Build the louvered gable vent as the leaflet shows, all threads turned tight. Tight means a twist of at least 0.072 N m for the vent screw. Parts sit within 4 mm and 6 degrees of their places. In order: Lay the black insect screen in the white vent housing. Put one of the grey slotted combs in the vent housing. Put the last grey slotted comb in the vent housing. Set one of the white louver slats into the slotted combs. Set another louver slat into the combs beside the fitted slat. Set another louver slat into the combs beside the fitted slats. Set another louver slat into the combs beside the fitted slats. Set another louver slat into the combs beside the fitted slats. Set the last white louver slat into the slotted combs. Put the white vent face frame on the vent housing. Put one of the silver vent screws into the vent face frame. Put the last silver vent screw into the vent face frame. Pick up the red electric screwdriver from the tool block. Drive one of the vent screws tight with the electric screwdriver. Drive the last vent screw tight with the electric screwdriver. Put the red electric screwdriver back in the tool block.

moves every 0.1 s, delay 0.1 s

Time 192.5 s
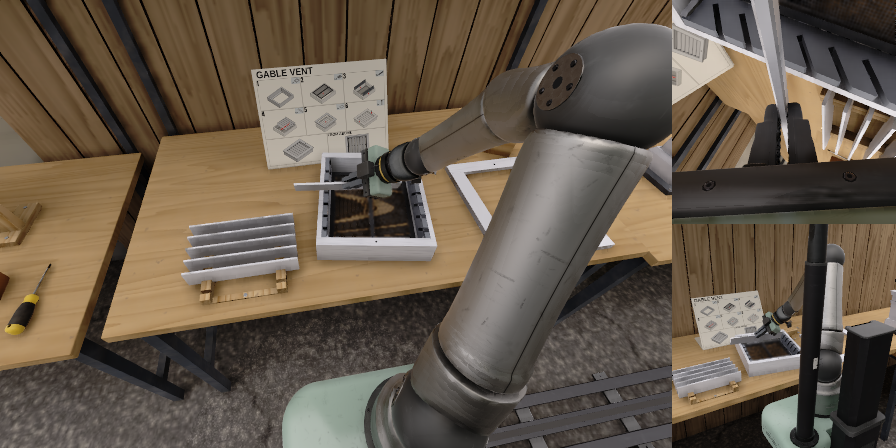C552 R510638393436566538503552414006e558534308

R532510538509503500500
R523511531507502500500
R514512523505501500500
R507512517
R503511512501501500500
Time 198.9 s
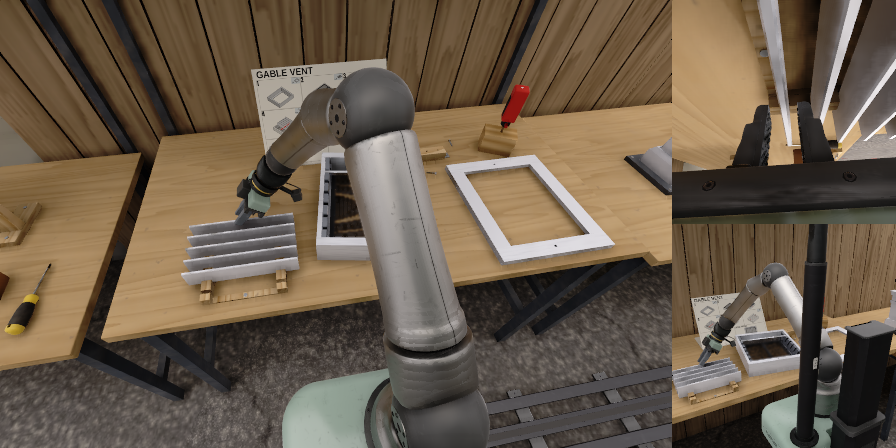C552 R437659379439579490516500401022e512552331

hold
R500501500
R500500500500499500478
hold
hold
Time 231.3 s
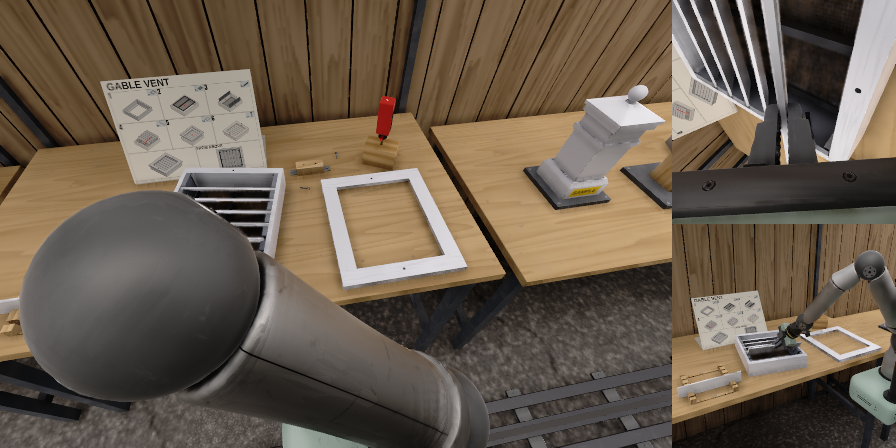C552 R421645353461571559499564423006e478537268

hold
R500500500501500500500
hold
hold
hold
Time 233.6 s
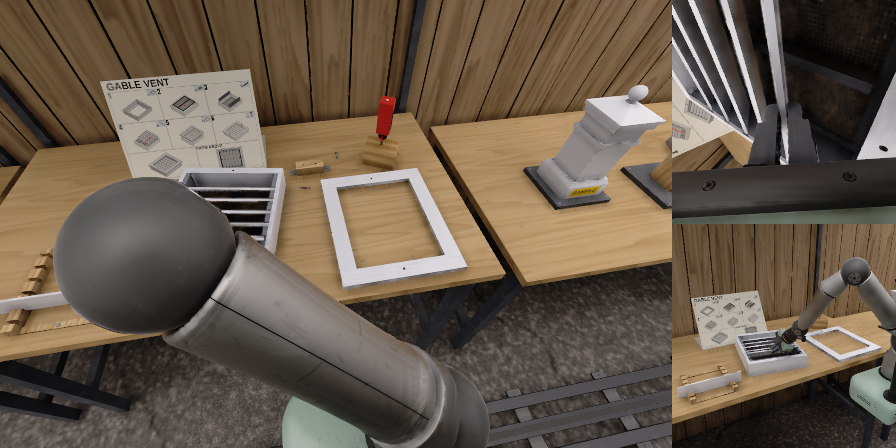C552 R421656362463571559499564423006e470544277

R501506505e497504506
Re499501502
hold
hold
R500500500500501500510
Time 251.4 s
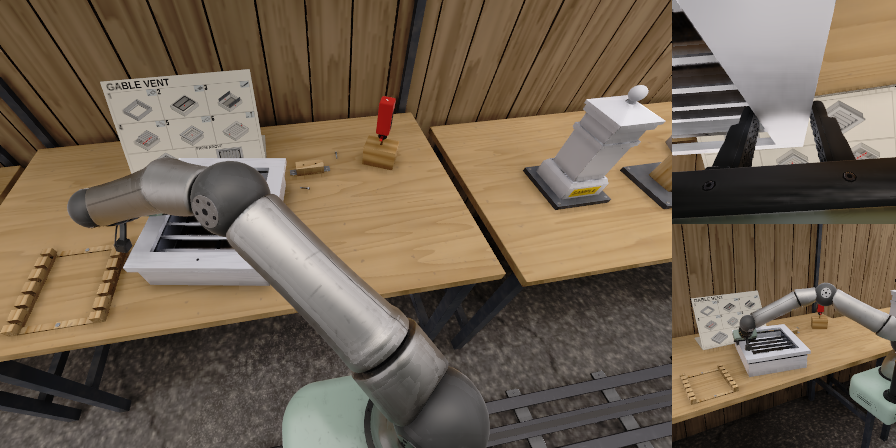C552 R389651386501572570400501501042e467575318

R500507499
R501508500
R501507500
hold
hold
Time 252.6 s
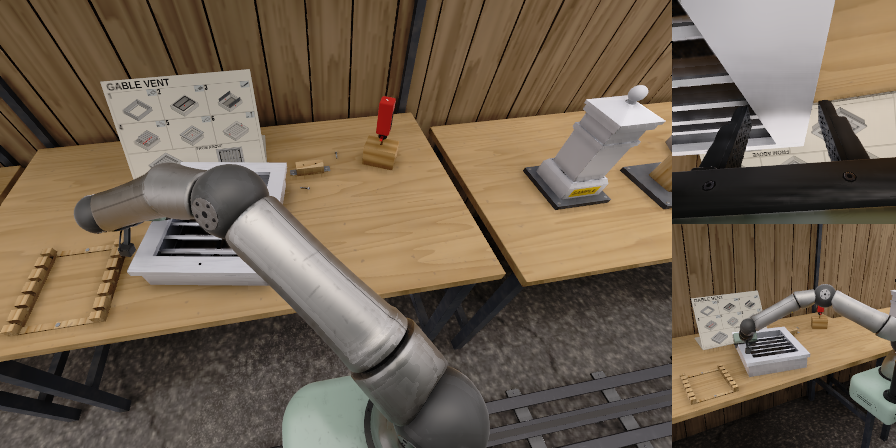C552 R389655386501571570400499502056e466576319

R499501499
hold
hold
R501491500
R503481501499499500500
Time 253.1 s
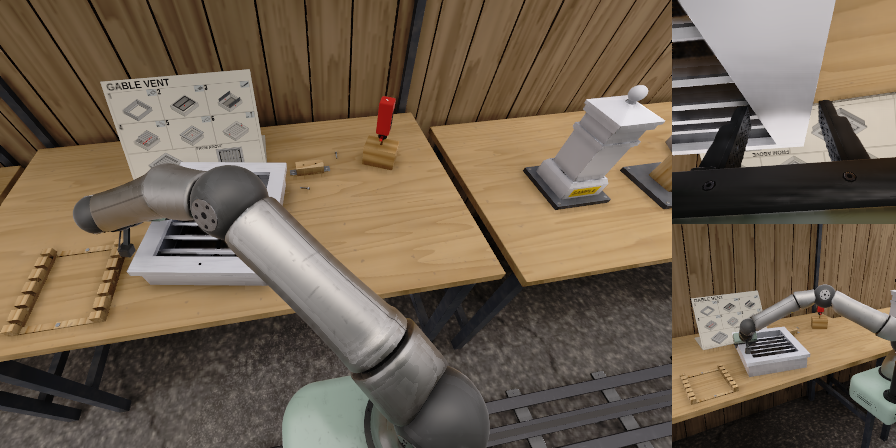C552 R389655386502572570400501502056e466577319

R515476506498494499500
R528478513497488499500
R541481519496482499500
R549487521495478498500
R553492522494477498500
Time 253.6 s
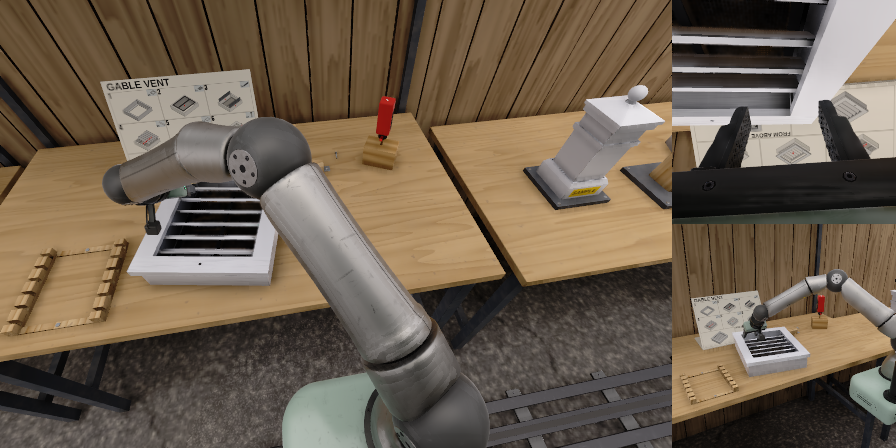C552 R403643392488575565402502480056e481562322

R554495523495477499500
R554498523496476500500
R554500523497476500500
R554503523498476501500
R554505523499476502500
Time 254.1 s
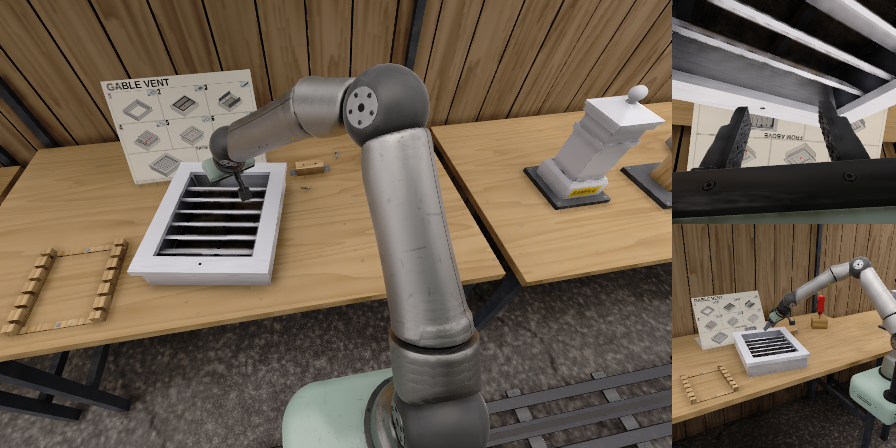C552 R432642404464579549420501440056e516551331

R554506524500476503500
R554507524501476503462
R555509523502476504500
R554513522503476505500
R551521521503478505500
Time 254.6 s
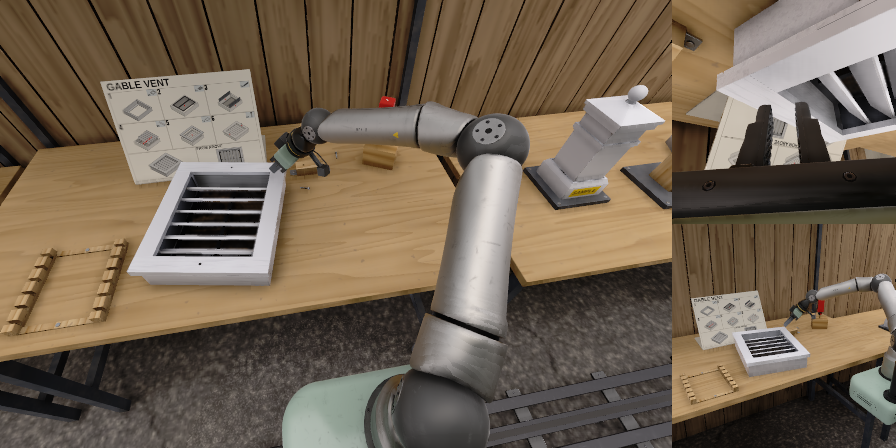C552 R462646417441576528455499411018e561574344

R544530518503481505500
R529538512502487503500
R514542506501493501500
R504535501
R501523500
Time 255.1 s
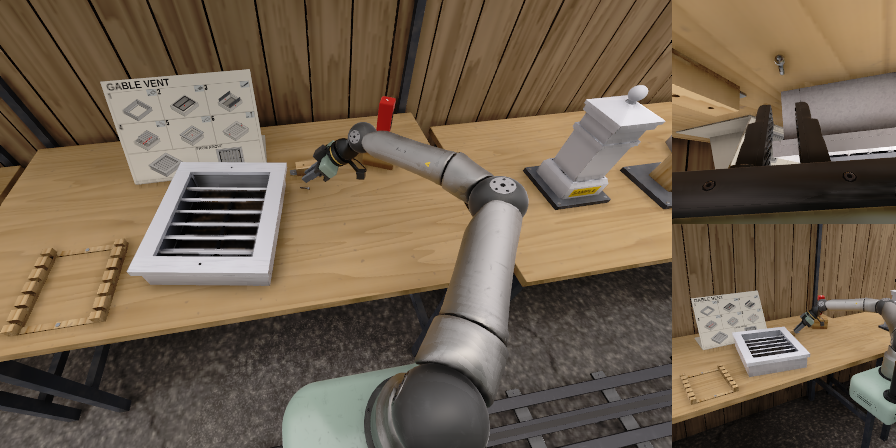C552 R479664423431571515479500402018e578608346

R500511500
hold
hold
hold
R500505500
R500511500500499501500
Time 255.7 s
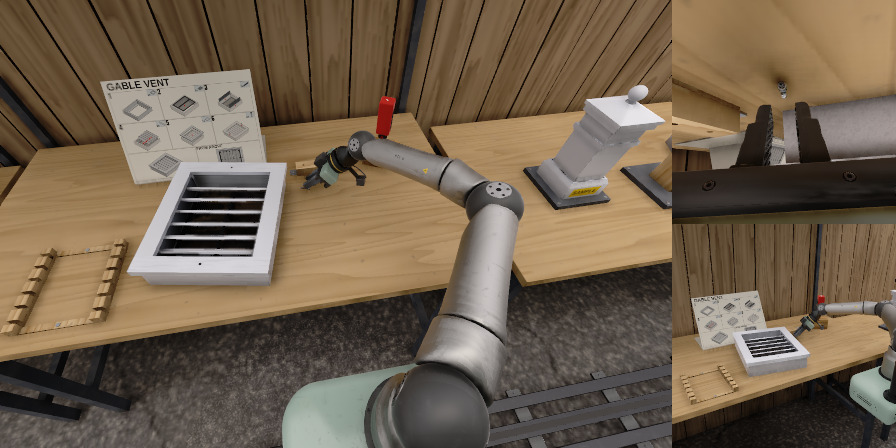C552 R479668423431571515478500402018e577611347

R500512500
R500509500
R500505500
hold
hold
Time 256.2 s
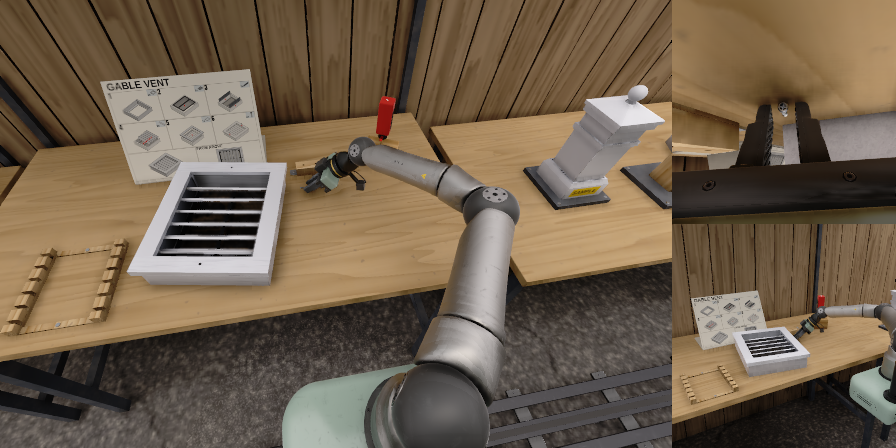C552 R479673423431571514479500402018e577615347

R500500499500500500482
hold
R500500500
hold
hold
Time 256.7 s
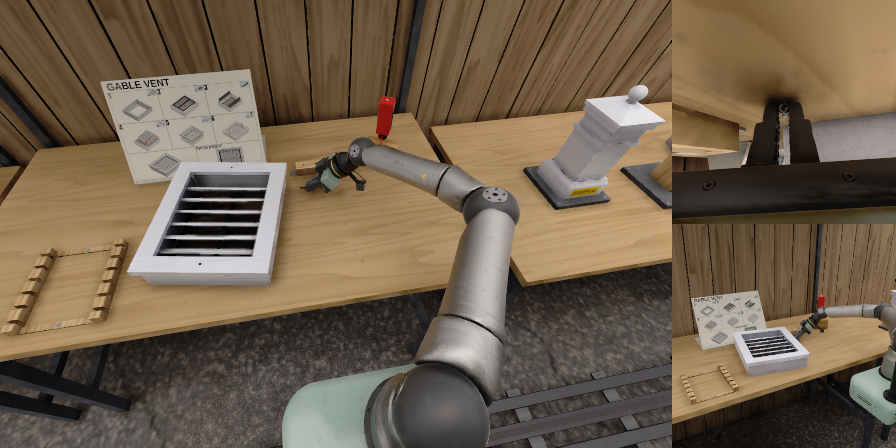C552 R479673423431571514479500402008e577615347

hold
R500491500
R499480499501500499500
R497471494504497494500
R493466488507493488500
R488463480510488481500
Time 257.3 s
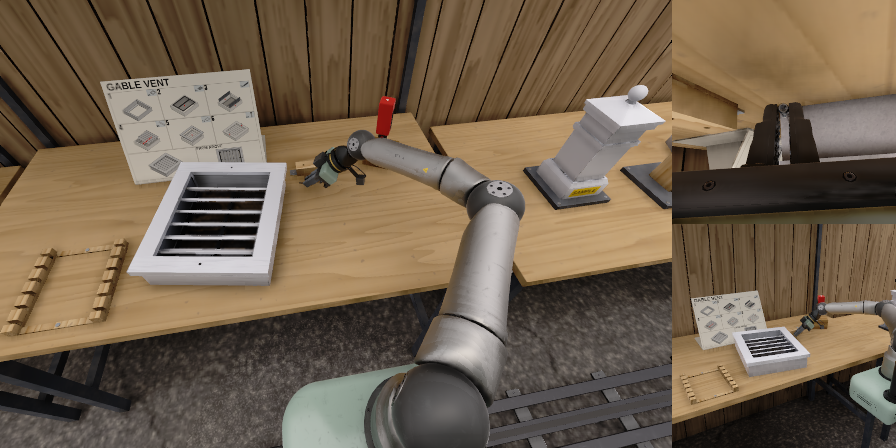C552 R478663421435574515483505402008e576603347

R485462476513484476500
R481463476515481474500
R478464479515479474500
R473469484514476475500
R469474491513473476500
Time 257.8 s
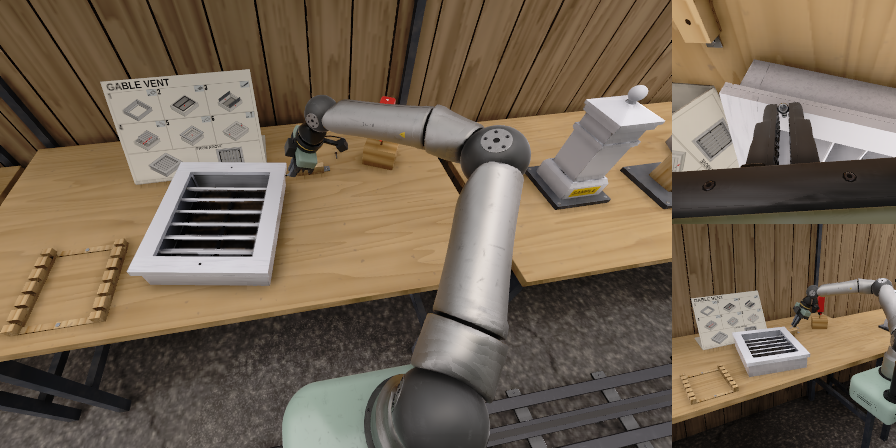C552 R469645411464591520519528406008e562578345

R465480498513472478500
R461484503514472479500
R459491510514473479500
R457497516515474478500
R456505521516476477500
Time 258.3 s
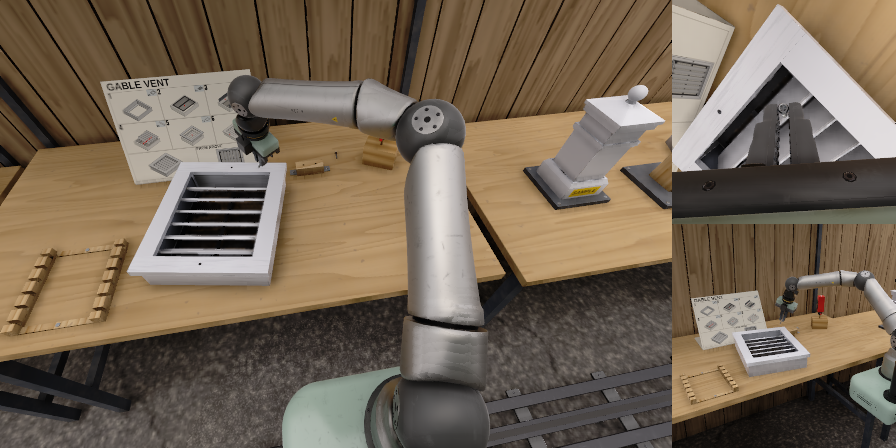C552 R450635411491594532574528439008e533570347

R456509524516479477500
R461512524515483479500
R469513520513487483500
R479516515510491488500
R486519511507494492500
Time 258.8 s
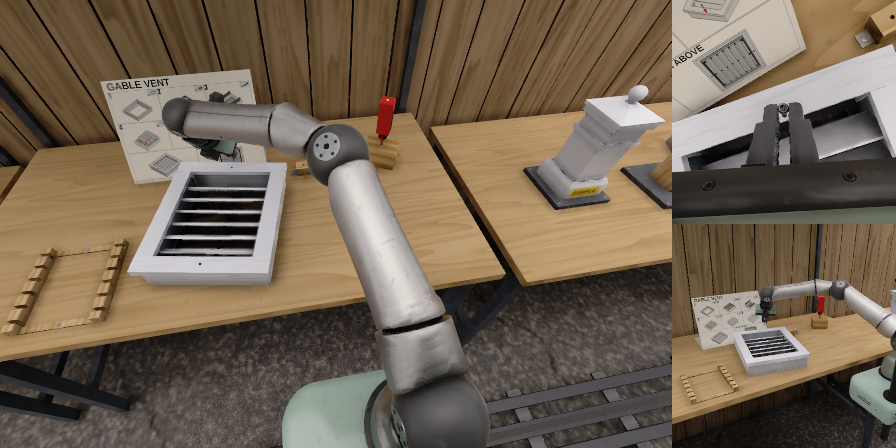C552 R428639422511582557597504476008e500580345

R492519507504497496500
R497517502
R500510501500499500500
hold
R500501500
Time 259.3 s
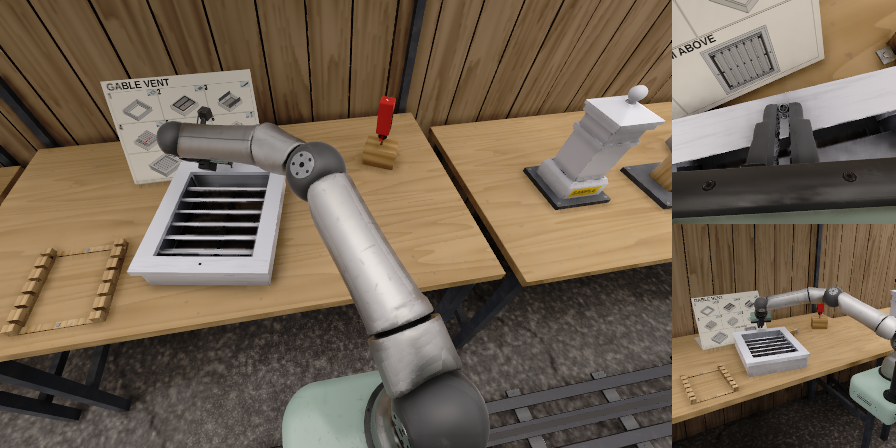C552 R424647425514577563598497482008e493586344

hold
hold
hold
R500503500
R500506500
R500508500
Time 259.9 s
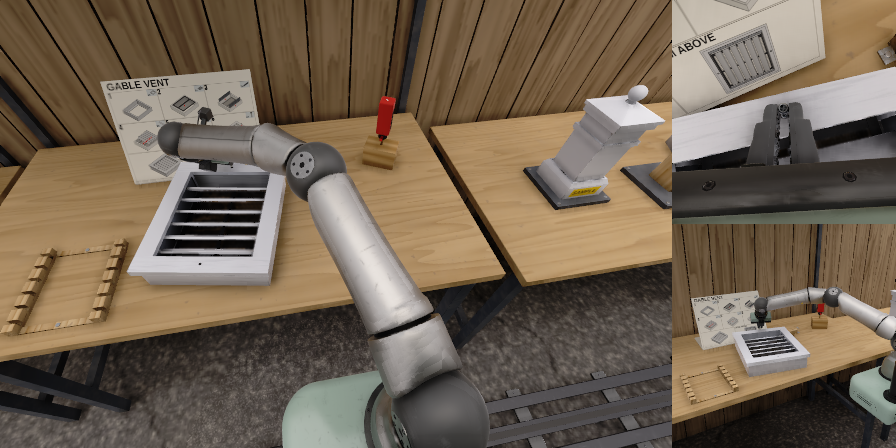C552 R424648425513577563598497482008e493587344

R500507500
R500507500
R500506500
hold
R500501500
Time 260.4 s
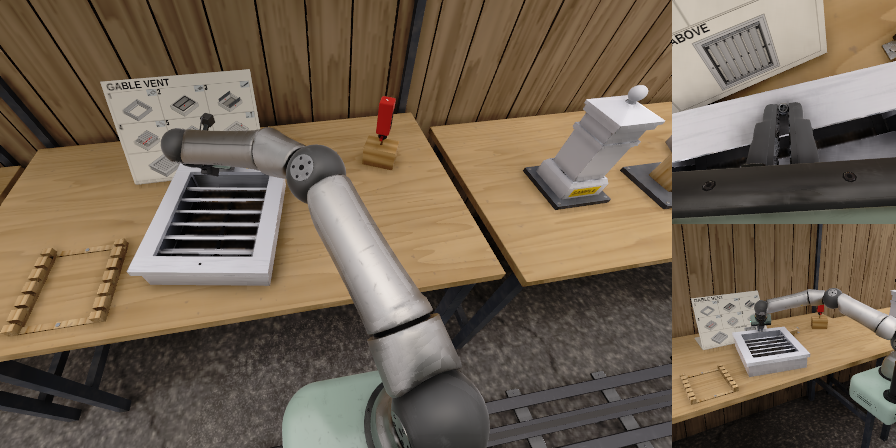C552 R424652425513577563598497482008e493588345

hold
hold
R500500500500500500510
hold
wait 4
R502491501
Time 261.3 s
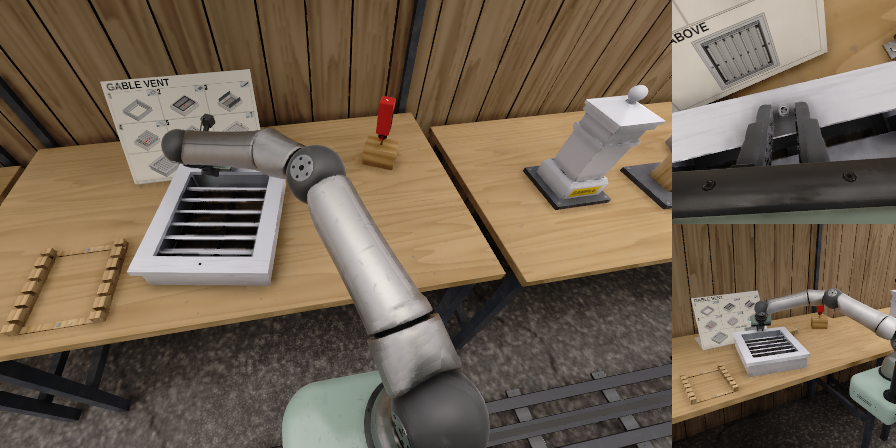C552 R424652425513577563598497482018e493589345

R506483503
R521486512501498500500
R537495521501496500500
R549504528501494500500
R551508529502494501500e549495513
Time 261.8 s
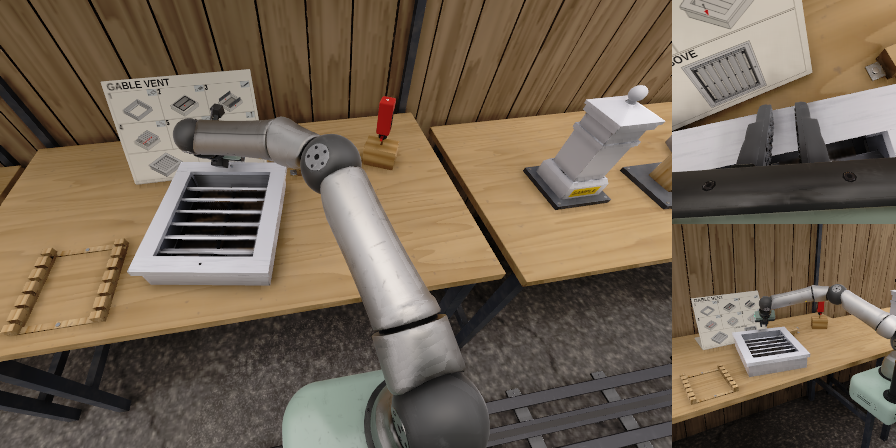C552 R433647430512576564599497485018e502583347

R553512530502494501500
R553512530502493501500
R553511530502493500500
R553511530501494500500
R553512530501494501500
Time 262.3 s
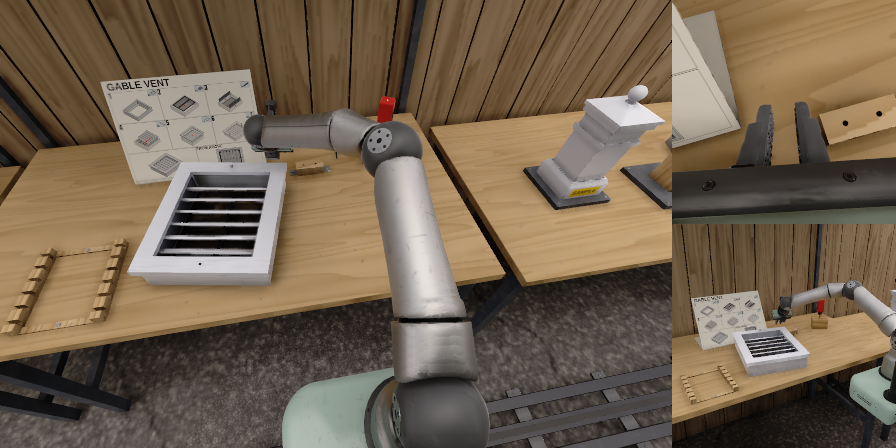C552 R465653448502574568600499499018e531583352

R553512529502494501500e539512503
R553511529502494500500
R551512529502494500500
R545515526502495501500
R537518521502496501500
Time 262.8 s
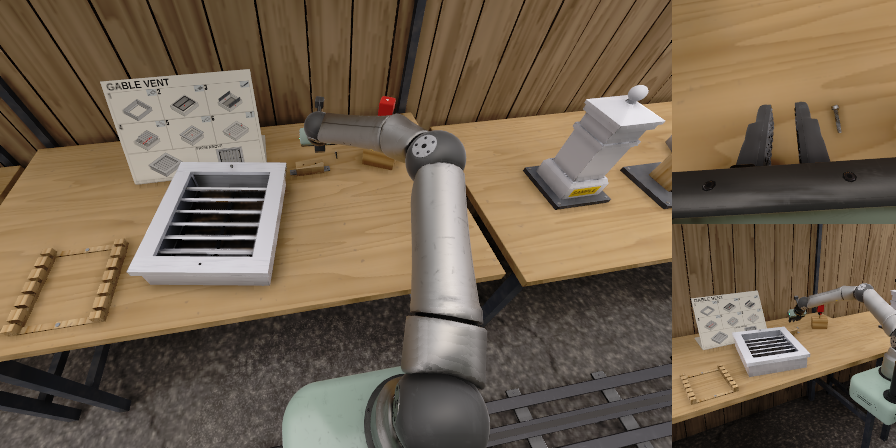C552 R493660464494572570600499510018e548591353

R523518513501497500500
R510516506
R502510501
R500504500
R500499500
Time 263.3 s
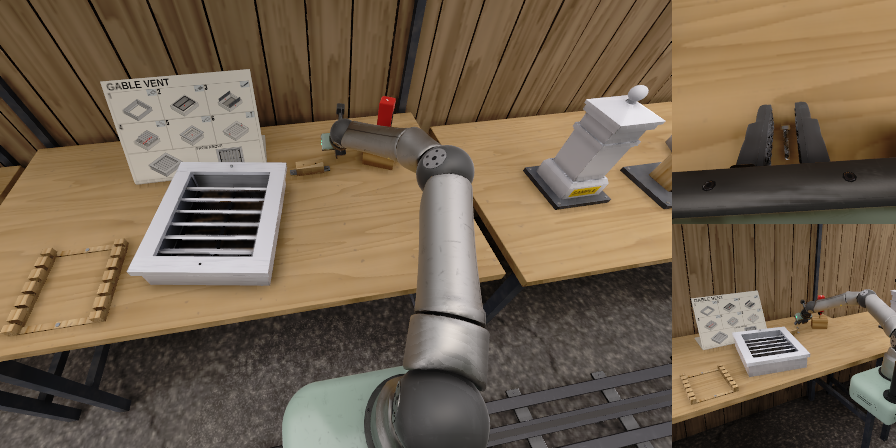C552 R502668469491571570599500514018e551596354

hold
hold
hold
R499506501
R499512503
R500513502
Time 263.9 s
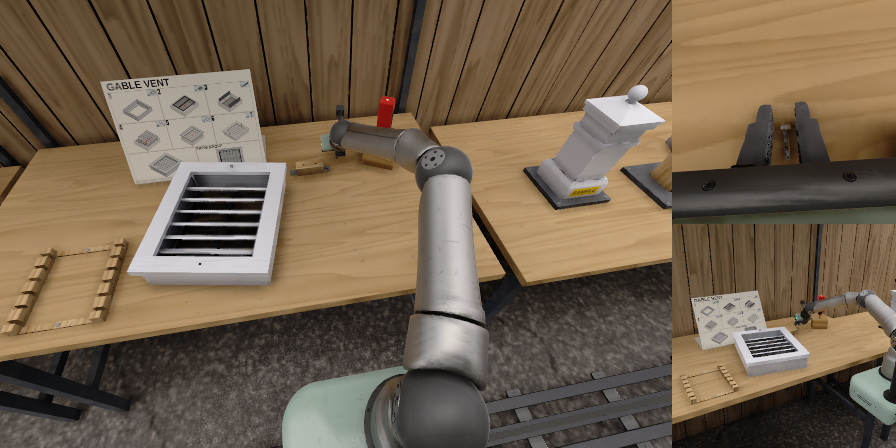C552 R502669469491571570599500513018e551597354

R500510500
R500505500
hold
R500500500
R500500500500500501482
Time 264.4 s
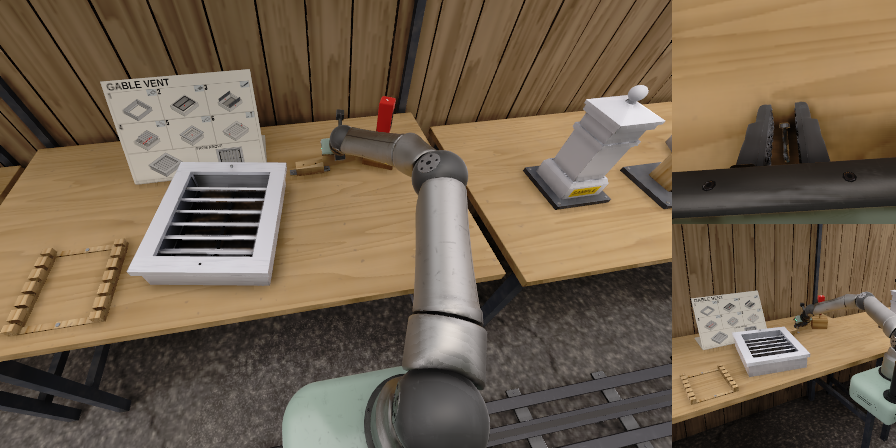C552 R502673470491571570599500513018e550599355

hold
R500500500500500500500
hold
hold
hold
R500493497
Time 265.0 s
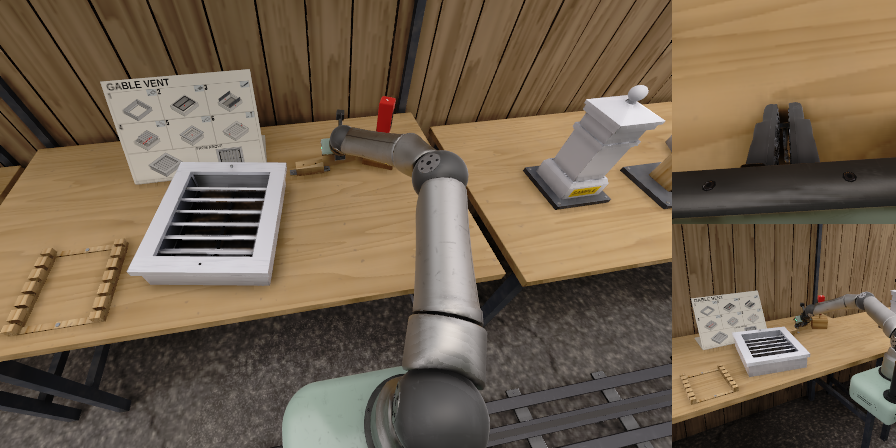C552 R502673469490571570599500513008e550599355

R500486492500502500500
R500487478500507500500e507477494
R499494463499512500500e508471491
R499498450499515500500e506468490
R499500443499517500500e504470490
